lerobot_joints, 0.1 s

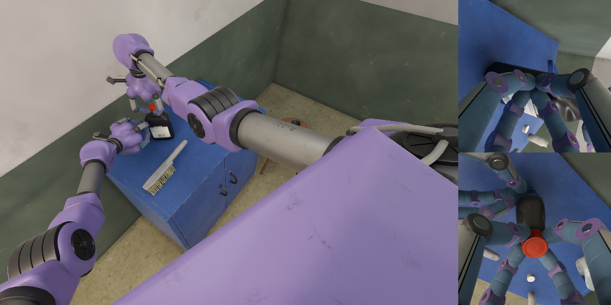R joints 60 -7 30 26 -100 113, 808 -173 192, 13 -1 -99, 23 -97 4, 26, tips 0 -21 174, 22 6 175, -5 25 175, -24 -4 174. L joints 44 -14 23 74 -39 145, 814 -111 109, 57 -69 -44, 74 21 63, 8, tips 0 14 177, 12 1 178, 5 -14 179, -6 -3 176. Camera 77 -41 839, 47 -33 -82, -57 -82 0
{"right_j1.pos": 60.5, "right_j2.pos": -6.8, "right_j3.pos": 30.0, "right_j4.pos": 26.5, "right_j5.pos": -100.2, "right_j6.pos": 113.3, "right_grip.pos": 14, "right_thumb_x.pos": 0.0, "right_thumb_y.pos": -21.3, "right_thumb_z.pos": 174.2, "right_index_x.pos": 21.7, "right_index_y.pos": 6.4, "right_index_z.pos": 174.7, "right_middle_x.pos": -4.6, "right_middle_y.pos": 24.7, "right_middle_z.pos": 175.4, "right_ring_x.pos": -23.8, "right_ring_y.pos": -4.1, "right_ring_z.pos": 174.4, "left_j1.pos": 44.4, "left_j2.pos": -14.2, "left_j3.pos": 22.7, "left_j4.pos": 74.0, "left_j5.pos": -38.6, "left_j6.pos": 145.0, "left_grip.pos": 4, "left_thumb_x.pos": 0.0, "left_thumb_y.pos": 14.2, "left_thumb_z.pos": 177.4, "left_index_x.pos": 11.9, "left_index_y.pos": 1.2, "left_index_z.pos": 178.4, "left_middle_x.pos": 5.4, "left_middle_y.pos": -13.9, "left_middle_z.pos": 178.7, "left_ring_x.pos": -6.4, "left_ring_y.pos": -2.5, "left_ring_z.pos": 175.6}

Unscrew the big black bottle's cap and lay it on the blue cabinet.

{"right_j1.pos": 59.9, "right_j2.pos": -6.8, "right_j3.pos": 28.3, "right_j4.pos": 25.6, "right_j5.pos": -97.8, "right_j6.pos": 112.0, "right_grip.pos": 6, "right_thumb_x.pos": 0.0, "right_thumb_y.pos": -2.0, "right_thumb_z.pos": 162.8, "right_index_x.pos": -8.2, "right_index_y.pos": 0.3, "right_index_z.pos": 154.4, "right_middle_x.pos": 0.3, "right_middle_y.pos": -8.4, "right_middle_z.pos": 154.6, "right_ring_x.pos": 7.8, "right_ring_y.pos": 0.2, "right_ring_z.pos": 154.8, "left_j1.pos": 45.5, "left_j2.pos": -14.2, "left_j3.pos": 20.6, "left_j4.pos": 75.3, "left_j5.pos": -38.0, "left_j6.pos": 143.4, "left_grip.pos": 0, "left_thumb_x.pos": 0.0, "left_thumb_y.pos": 13.3, "left_thumb_z.pos": 176.2, "left_index_x.pos": 8.2, "left_index_y.pos": -0.7, "left_index_z.pos": 177.0, "left_middle_x.pos": 5.2, "left_middle_y.pos": -9.1, "left_middle_z.pos": 176.4, "left_ring_x.pos": -7.8, "left_ring_y.pos": -1.9, "left_ring_z.pos": 176.5}
